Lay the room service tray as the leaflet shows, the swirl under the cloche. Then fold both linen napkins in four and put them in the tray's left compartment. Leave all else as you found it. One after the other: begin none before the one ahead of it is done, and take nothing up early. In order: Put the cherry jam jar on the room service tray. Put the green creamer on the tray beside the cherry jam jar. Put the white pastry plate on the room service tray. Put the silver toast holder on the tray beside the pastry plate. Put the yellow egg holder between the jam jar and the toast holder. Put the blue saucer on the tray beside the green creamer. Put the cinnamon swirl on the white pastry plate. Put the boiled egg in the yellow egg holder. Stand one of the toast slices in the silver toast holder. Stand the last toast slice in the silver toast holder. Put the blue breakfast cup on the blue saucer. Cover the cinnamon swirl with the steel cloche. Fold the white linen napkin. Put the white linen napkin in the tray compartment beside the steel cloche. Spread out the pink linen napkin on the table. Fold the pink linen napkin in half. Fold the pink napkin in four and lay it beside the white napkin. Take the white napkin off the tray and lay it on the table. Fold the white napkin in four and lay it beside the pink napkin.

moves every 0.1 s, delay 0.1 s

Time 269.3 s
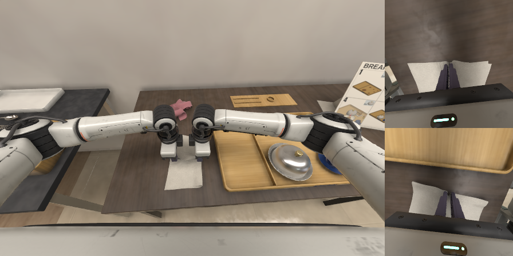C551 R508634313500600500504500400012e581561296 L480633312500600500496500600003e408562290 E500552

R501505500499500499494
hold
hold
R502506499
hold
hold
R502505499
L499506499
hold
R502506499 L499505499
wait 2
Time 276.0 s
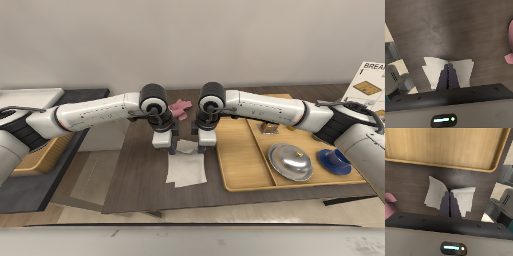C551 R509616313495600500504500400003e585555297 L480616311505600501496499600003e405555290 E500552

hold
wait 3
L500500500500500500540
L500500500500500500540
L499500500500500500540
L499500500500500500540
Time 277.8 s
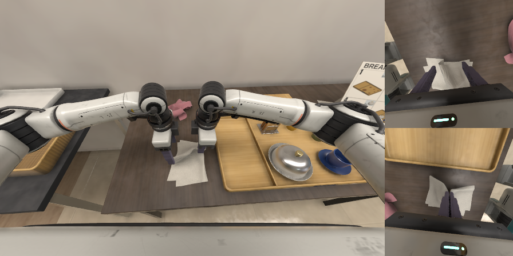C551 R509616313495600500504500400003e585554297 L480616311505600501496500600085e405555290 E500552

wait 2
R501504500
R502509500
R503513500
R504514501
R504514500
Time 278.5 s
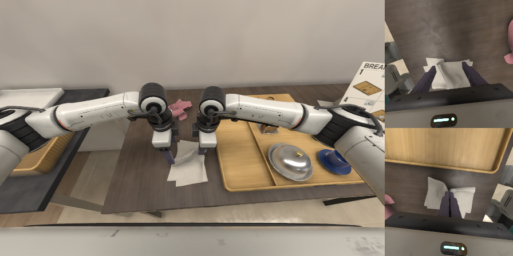C551 R510621313495600500504500400003e586557296 L480616311505600501496500600085e405555290 E500552

R503513500
R503512500
R503510500
R502508500
R501507501
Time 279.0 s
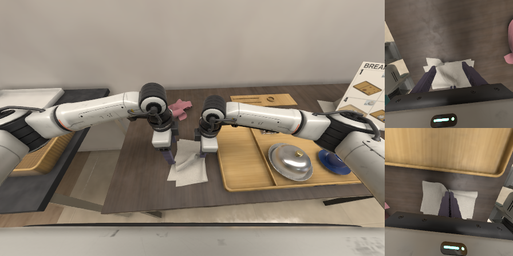C551 R511627313495600500504500400003e587559294 L480616311505600501496500600085e405555290 E500552

hold
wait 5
R500500500500500500540
R500500500500500500540
R500500500500500500540
R500500500500500500540
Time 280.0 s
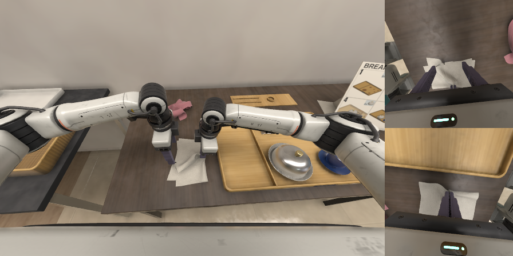C551 R511628313495600500504500400003e587560294 L480616311505600501496500600085e405555290 E500552

R500500500500500500538
hold
hold
hold
hold
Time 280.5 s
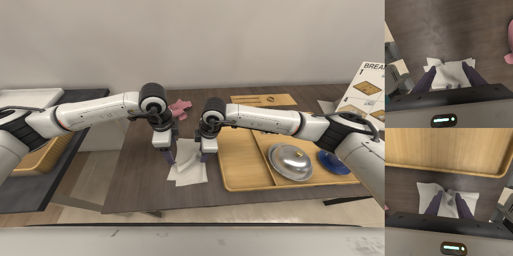C551 R511628313495600500504500400048e587560294 L480616311505600501496500600085e405555290 E500552

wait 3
R501490499500500500497 L498500503500503501462
R501479499500499500500 L496500506500507501500
R500473496500496500500 L494499509500511501500
R500475491501492499500 L493499511500513502500
R500483488502488498500 L492498513500515502500
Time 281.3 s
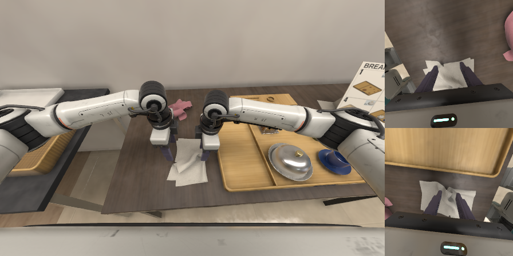C551 R512619312495600500508501400045e588555296 L478615314503600500509500600049e405554291 E500552

R500492485501486498500 L493498513500516502500
R500497484501485498500 L494499513501516502500
R500498484502484498500 L496500512501516501500
R500498484502484498500 L500500510500516500500
R500498483501485498500 L503501509500515500500
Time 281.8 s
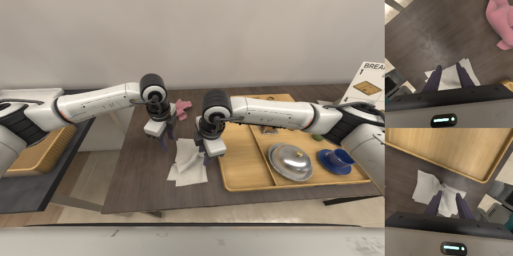C551 R512615303498600503535504407045e587553296 L475615321500600500538500592047e406551292 E500552

R500498484501485498500 L505501508500515501500
R500497484502484498500 L506501508501516500500
R499497485502484498500e496495503 L506501508501516500500
R497498486502485498500e494494504 L506501508500516500500
R494499490501485498500 L506501508500516500500
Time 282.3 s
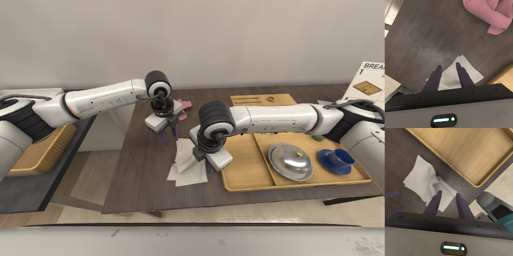C551 R512614295500600506561505421045e585551298 L478616326500600500564500577047e410550294 E500552

R491500493501485498500 L506501508500516500500
R488500494501485498500 L506502508500516500500
R487500495501484498500 L506502508500516499500
R487500496502484499500 L506502507500516499500
R487500496502485499500 L507502506501516500500
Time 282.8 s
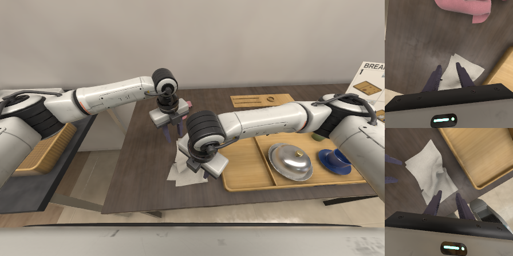C551 R506614291502600509582504443045e577550300 L481616330500600500585500553047e414549296 E500552

R487499495501485498500 L508503505501516500500
R487500495501485498500 L509504503500516500500
R485500495501485499500 L509506502500515500500
R484500496501485499500 L509507501500515500500
R481501498501486499500 L509509500500514500500
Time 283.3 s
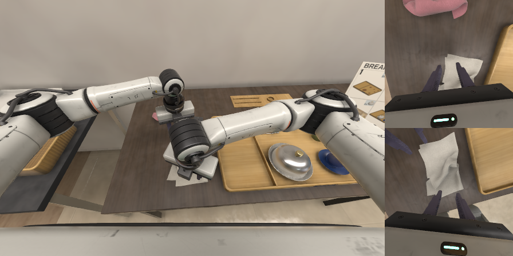C551 R498614288501599512595502469045e568548302 L485619332500600500597500526047e419550298 E500552

R479502500501488499500 L508511500500512500500
R479502501501490499500 L506517500501509499500
R480502501500491499500 L503522500501506499500
R483501501500493499500 L501521500500503500500
R487501500500494499500 L501517501
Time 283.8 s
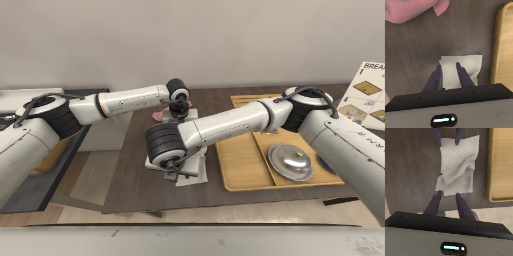C551 R487615288502599514600500490045e557548302 L489628332500600500600500508047e422554297 E500552

R493501500 L500510500
hold
hold
hold
L500501500
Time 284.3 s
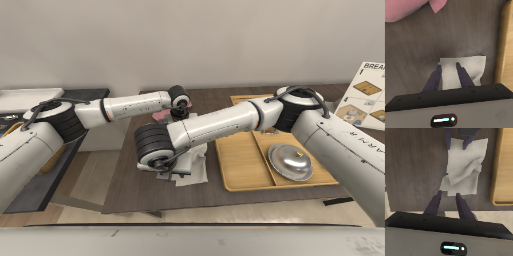C551 R485615288502599514600499493045e555548302 L489631332500600500600500508047e422555297 E500552

L500503500
L500505500
L500504500
L500502500
L501501500
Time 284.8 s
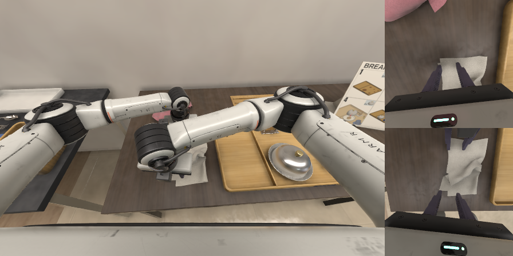C551 R485615288501599514600499493045e555548302 L489633332500600500600500508047e423556297 E500552

L501502500
L500502500
hold
L500503500
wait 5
L500502500
hold
hold
L500503500
hold
hold
L500502500500500500490
L500503500500500500490
L500503500500500500490
hold
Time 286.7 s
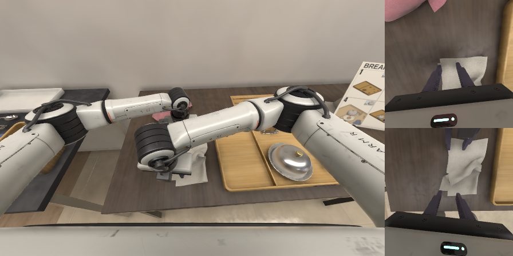C551 R485615288502599514600499493045e555548302 L489633332500600500600500508047e423556297 E500552

L500502500
hold
L500503500500500500490
L500503500500500500490
L499503500500500500490
L499503500500500500490
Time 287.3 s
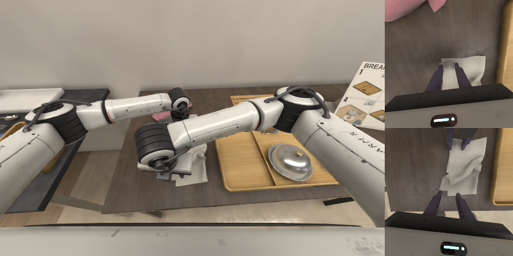C551 R485615288501599514600499493045e555548302 L489633332500600500600500507034e423556297 E500552

L500503500500500500490
L499503500500500501490
L499503500500500501490
L499503500500500500490
hold
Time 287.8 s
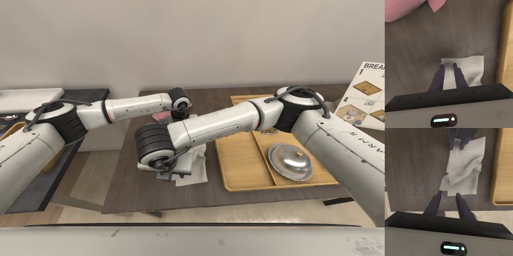C551 R485615288501599514600499493045e555548302 L489633332500600501600500507018e423556297 E500552

L499503500499500500491
L499504500500500501491
L499503500500500501495
hold
hold
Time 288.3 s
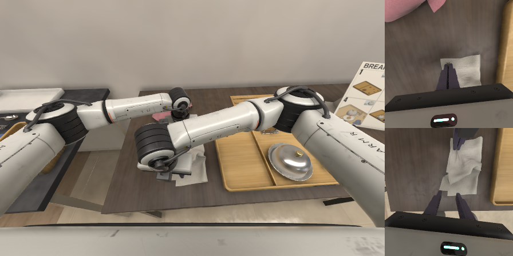C551 R485615289501599514600499493045e555548302 L489633332500600500600500507002e423556297 E500552

L499504500
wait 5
L498498501
L497495503
L496493508
L496493512
L496494516
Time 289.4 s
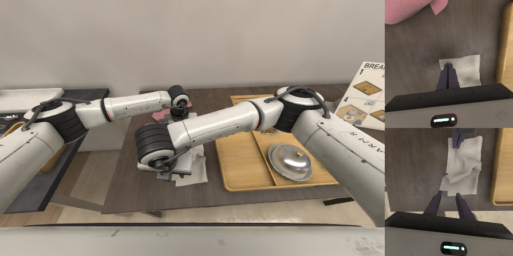C551 R485615288502599514600499493045e555548302 L488631335500600500600500507002e423554297 E500552

L495495518
R500500500 L495496519
L496497518
L497498517
L497499515
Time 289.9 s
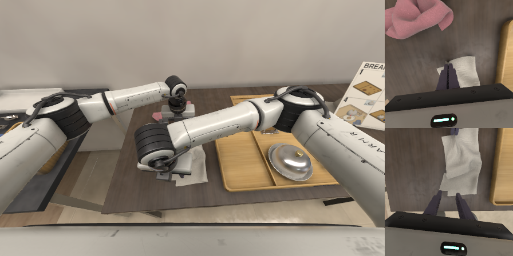C551 R485615288502599514600499493045e555548302 L485628344500600500600500507002e427552299 E500552

L497499513
L498499511
L498499509
L498499507
L499499504
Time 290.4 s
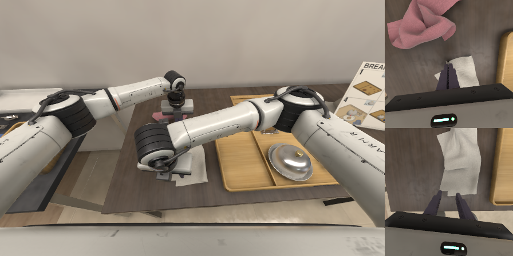C551 R485615288502599514600499493045e555548302 L484628350500600500600500507002e429552299 E500552

L500500502
hold
hold
hold
R499506502498500501500
R499512504496500501500
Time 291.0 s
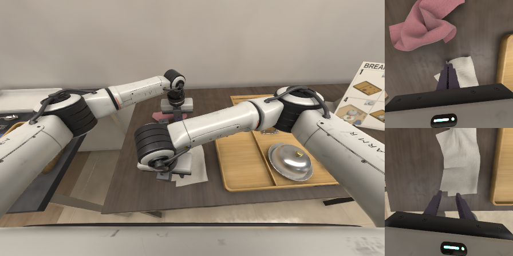C551 R485615288501599513600500493045e555548302 L484628351500600500600500507002e430551300 E500552

R499516506494500500500
R498518506494500500500
R498519505494500501500
R499518505495500501500
R500517504497500501500
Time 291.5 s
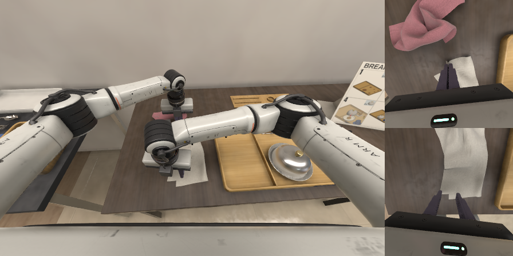C551 R484625292501600501600500493045e557554301 L484628351500600500600500507002e430552300 E500552

R499515502
R499512500
R500509500500500500500
R500505500
hold
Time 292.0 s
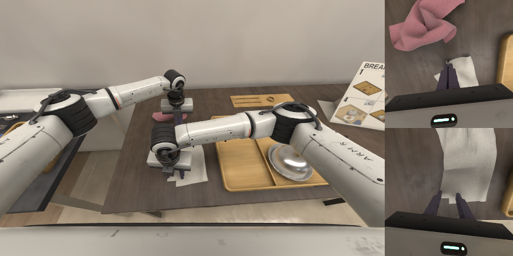C551 R484631292500600500600500493045e558557300 L484628351500600500600500507002e430552300 E500552

hold
R500500500
R500503500
R500506500
R500507500
R500507500
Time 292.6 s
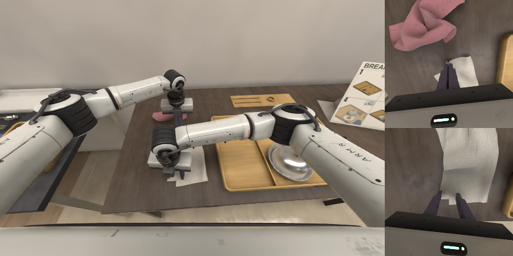C551 R484633292500600500600500493045e558558300 L484628351500600500600500507002e430552300 E500552

R500506500
hold
R500504500
hold
R500503500 L500500500
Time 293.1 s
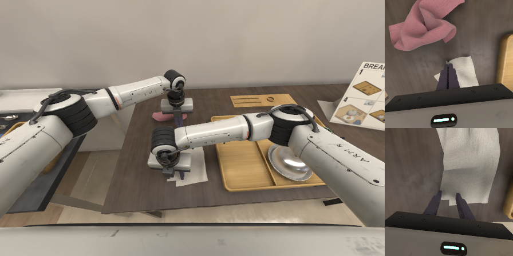C551 R484633292501600500600499493046e557558300 L484628351500600500600500507002e430552300 E500552

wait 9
R500504500
hold
hold
R500503500500500501490
R500503500500500501490
R500503500500500501490
hold
R500504500500500501490
R500503500499500500490
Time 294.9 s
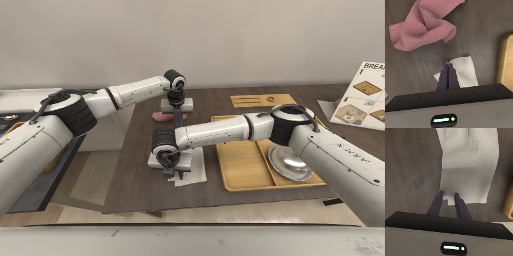C551 R484633292500600501600500494029e557558300 L484628351500600500600500507002e430552300 E500552

R500503500499500500490
R500503500500500501490
R500503500500500501490
hold
hold
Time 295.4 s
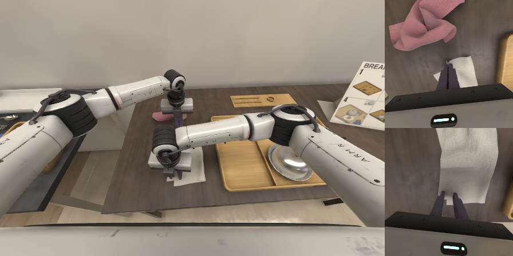C551 R484633292500600500600500494026e557558300 L484628351500600500600500507002e430552300 E500552

R500504500
hold
R499503500500500500490
R499503500500500500491
R500504500500500501491
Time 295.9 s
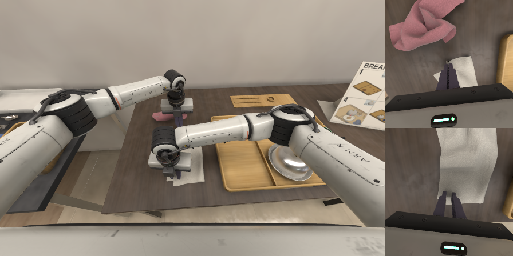C551 R484633292500600500600500494008e557558300 L484628351500600500600500507002e430552300 E500552

R500503500500500501491
hold
R500504500500500500495
hold
hold
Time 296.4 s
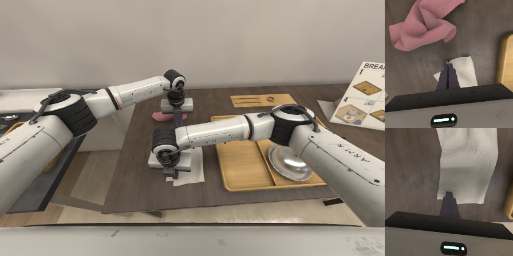C551 R484633292500600500600500494000e558558300 L484628351500600500600500507002e430552300 E500552

hold
R500503500
hold
hold
hold
R501504500
hold
hold
R500503500
hold
R500504500
hold
hold
R501503500
hold
hold
R500504500
hold
hold
hold
R501503500
hold
hold
R500504500
hold
hold
R500503500
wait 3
R500504500
hold
hold
R500503500
hold
hold
R500499500
hold
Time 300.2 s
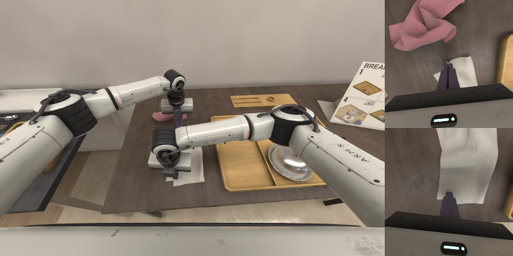C551 R483633292500600500600500494000e557558300 L484628351500600500600500507002e430552300 E500552

R500498500
R501497500
hold
R500499500
hold
